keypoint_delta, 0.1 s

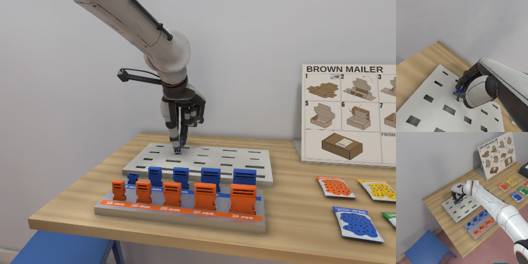R -61 260 755, 1 100 4, 19 -4 98, 6, tips 22 52 176, 34 79 178, 9 78 178, -14 60 80, -31 59 72. Base. Camera 318, 0 30 96, 100 1 0

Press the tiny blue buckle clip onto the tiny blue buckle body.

R486481470501500508499500497t501512496i499495498m499494497r499502499l500500500
